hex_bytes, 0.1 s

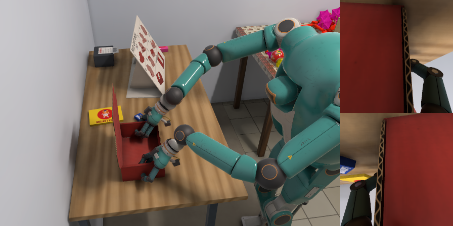R -142 891 992, -67 74 -8, 10 -2 -99, 5, tips 0 -11 128, 12 10 129, -12 11 130. L -108 892 759, -66 74 -11, 14 -2 -99, 4, tips 0 11 128, 12 -11 130, -12 -10 132. Base. Camera 915, 0 62 78, 100 0 0

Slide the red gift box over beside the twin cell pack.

800800800800800800F798007CC80D80083380D80083380D80580C80B8037E17FDF7B80083480D8007D980E8007C081A800800800
